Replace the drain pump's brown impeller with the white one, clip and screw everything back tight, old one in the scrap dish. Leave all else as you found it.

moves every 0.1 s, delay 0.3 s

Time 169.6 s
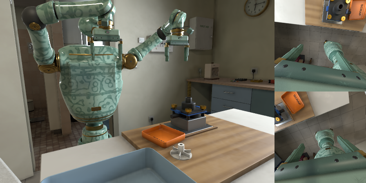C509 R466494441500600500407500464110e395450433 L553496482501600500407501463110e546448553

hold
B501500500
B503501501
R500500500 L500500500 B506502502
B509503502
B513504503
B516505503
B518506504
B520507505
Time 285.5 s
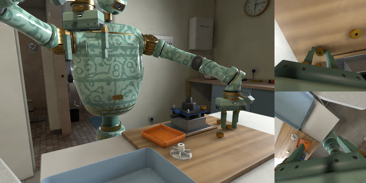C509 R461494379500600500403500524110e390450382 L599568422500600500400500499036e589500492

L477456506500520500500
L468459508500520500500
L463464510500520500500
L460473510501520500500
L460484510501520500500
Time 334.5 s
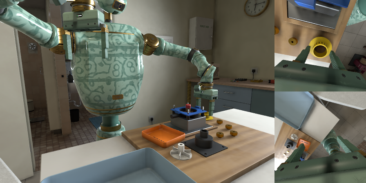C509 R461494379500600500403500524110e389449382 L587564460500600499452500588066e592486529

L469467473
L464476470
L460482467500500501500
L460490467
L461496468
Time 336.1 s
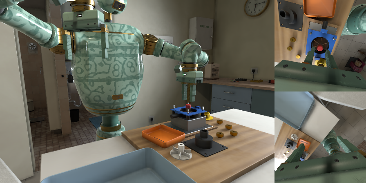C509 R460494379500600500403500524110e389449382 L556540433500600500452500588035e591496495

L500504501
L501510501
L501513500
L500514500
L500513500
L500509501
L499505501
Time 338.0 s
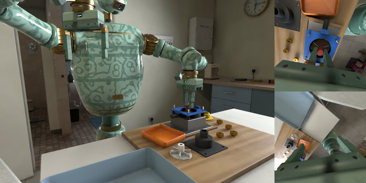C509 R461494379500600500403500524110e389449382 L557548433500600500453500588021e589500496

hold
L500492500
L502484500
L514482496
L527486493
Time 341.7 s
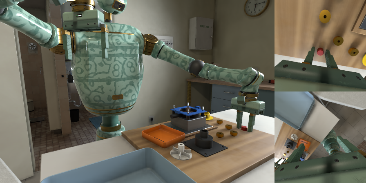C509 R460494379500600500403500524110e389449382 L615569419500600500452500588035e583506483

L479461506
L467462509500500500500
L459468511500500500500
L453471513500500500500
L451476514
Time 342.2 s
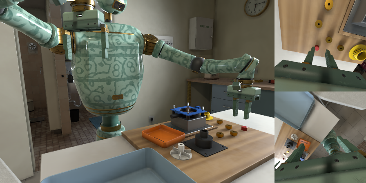C509 R461494379500600500403500524110e389449382 L608554420500600500452500588035e587502489

L449479514500500501500
L447483514
L447487514
L448493515
L449499514
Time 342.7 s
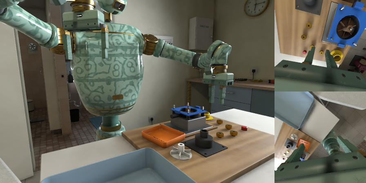C509 R460494379500600500403500524110e390449382 L582541427501600499452501588035e591497497

L461504511500500501500
L477509506
L490509503
L496505501
hold
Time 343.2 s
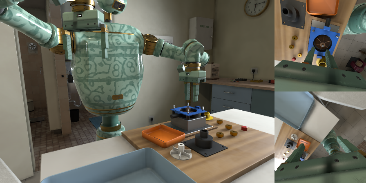C509 R460494379500600500403500524110e390449382 L559540433501600500452501588035e591496496

hold
hold
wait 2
L499505501
L499512501
L500517500
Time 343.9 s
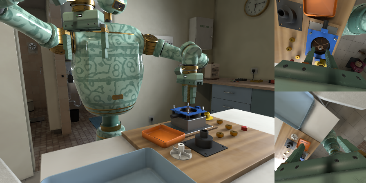C509 R461494379500600500403500524110e389449382 L557542433500600500452500588035e590497496

L500518500
L499515501
L500511501
L500505500
L500502500
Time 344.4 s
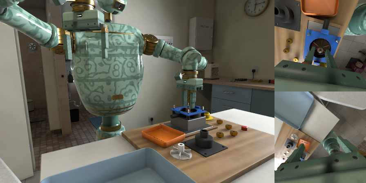C509 R461494379500600500403500524110e389449382 L557549433500600500452500588035e589501496

hold
L500500501500500500465
hold
hold
hold
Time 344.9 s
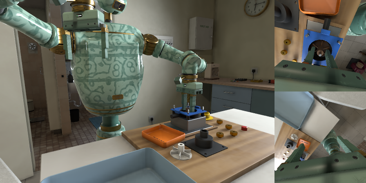C509 R460494379500600500403500524110e389449382 L557552433500600500452500588035e589502497

L500499500500504500500
L500499500500523500500
L500498500500544500500e497507501
L499497501499554499500
L499497501499555499500
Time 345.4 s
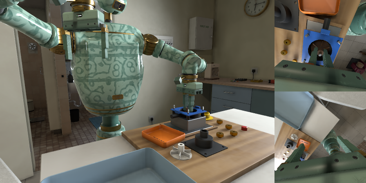C509 R460494379500600500403500524110e389449382 L557552433500600500454500589019e589502497

L500497501500556500500
L500497501500557500500e496508500
L499496501499557500500
L499496501499557500500
L500496501500557500500e495508500
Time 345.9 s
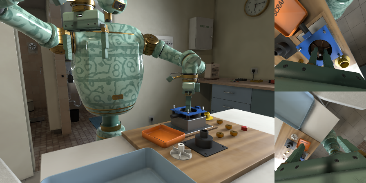C509 R461494379500600500403500524110e389449382 L557551433500600500543500590019e587506497

L500497502500553499500e495509500
L500498502499534499500
L500498502500513500500
hold
hold
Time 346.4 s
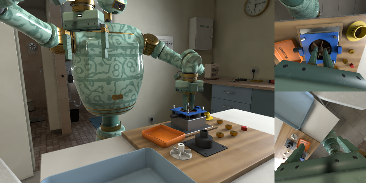C509 R461494379500600500403500524110e389449382 L557550432500600500598500519019e584510497

L500491501
L500483501
L500476501
L500470501
L500468501
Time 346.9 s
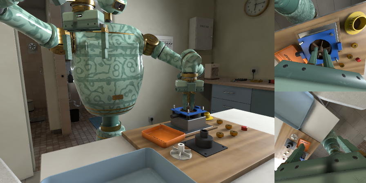C509 R461495379500600500403500524110e389450382 L557549432500600500600500498019e585510497

L497470499499499500500
L487478491500492500500
L477490482500484500500
L467499474500481501500e486500462
L460506470500480501500e480506458
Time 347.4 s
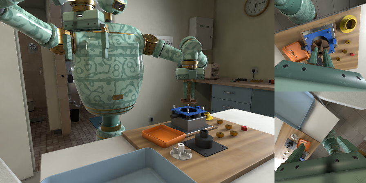C509 R461494379500600500403500524110e390449382 L557537433500600500600500499019e589500494

L459513469500480500500e475509459
L461519471500480500500
L463525472499480501500
L465531475499480501500
L471537479499480500500
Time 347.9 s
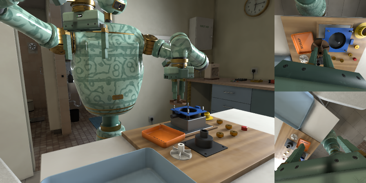C509 R460495379500600500403500524110e390449382 L542535420500600500596500529019e582500474

L476541483500480500500
L485539489500480500500e478526498
L492533496499480500500e485523504
L497523500499480500500
L499513500500481500500
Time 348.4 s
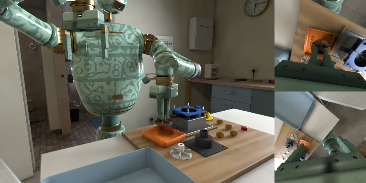C509 R460494379500600500403500524110e390449382 L524553405500600501577499564019e567509461

L500506500500489500500
L500503501500496500500
L501501501
hold
hold
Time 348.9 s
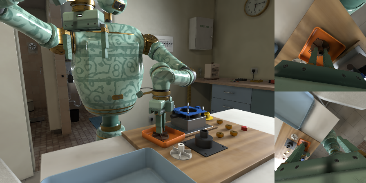C509 R460494379500600500403500524110e389449382 L522564404500600500553500585019e563516462

hold
hold
L500500500
L500501500
hold
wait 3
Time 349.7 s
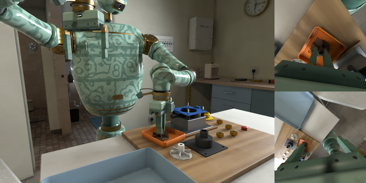C509 R460494379500600500403500524110e390449382 L523564404500600500552500585019e563516463

hold
hold
L500500501
hold
hold
hold
hold
L500501500
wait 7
L500501501499500500516
hold
hold
L499500500
L499496500500496500500
